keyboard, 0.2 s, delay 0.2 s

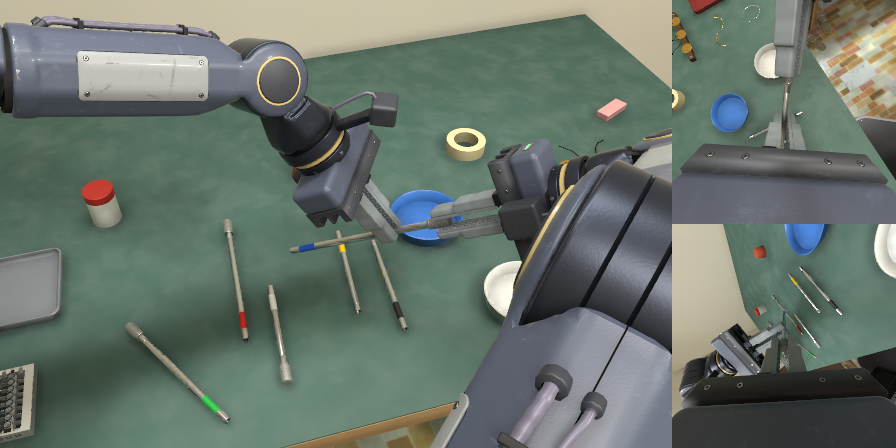R 107 486 496, -78 53 33, 36 81 -46, 11. L 45 518 519, 54 84 -4, -29 14 -95, 7. Camera 655, -1 70 71, 100 2 0

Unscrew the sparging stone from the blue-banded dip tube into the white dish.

R> s1 i20 q14 l8 x11 L> x7
